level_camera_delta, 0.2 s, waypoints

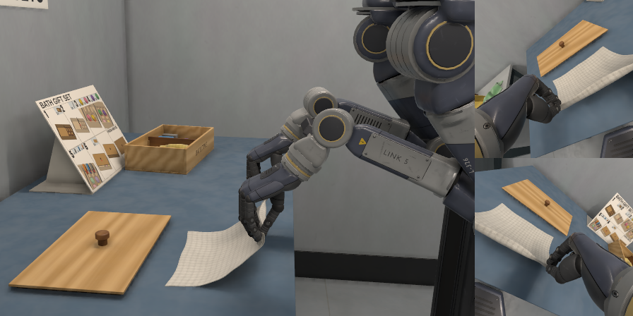R 63 361 1070, -4 100 -5, -100 -4 8, 0, tips 16 33 123, 21 46 124, 6 48 126, -13 47 122, -28 49 109. L 46 362 852, -4 100 5, 100 4 -7, 0, tips 15 -38 123, 22 -49 125, 6 -46 125, -13 -47 122, -27 -49 109. Base. Camera 475, 0 26 97, 100 -2 0

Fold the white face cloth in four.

R513505499500500497500t503532486i497483491m498489494r500500500l500501500 L513505499500500497500t504471485i497520490m499509495r500500500l500500500
